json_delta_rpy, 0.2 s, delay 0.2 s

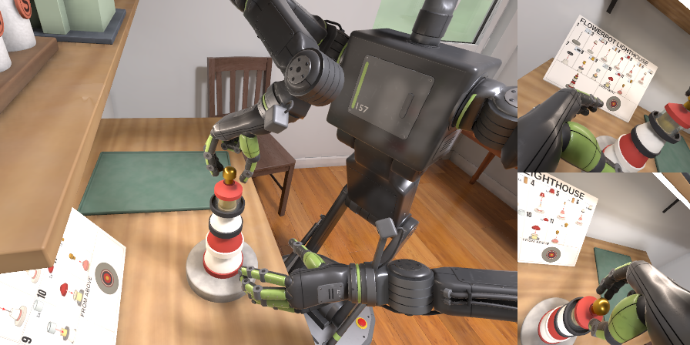R 486 -53 301, 1 -1 -100, 49 -87 2, 36, tips 15 21 124, 24 72 126, 6 72 126, -10 40 66, -22 39 59. L 483 78 191, -1 -93 -37, -100 1 0, 96, tips 15 12 123, 21 -106 124, 4 -106 125, -13 -107 122, -28 -104 102. Base. Camera 756 286 625, -57 -57 -59, -76 64 12

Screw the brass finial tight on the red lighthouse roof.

{"right": {"position": {"x": -0.8, "y": 0.3, "z": -0.3}, "rotation": {"roll": -0.5, "pitch": 0.2, "yaw": 22.3}}, "left": {"position": {"x": 1.4, "y": -15.3, "z": -6.4}}}
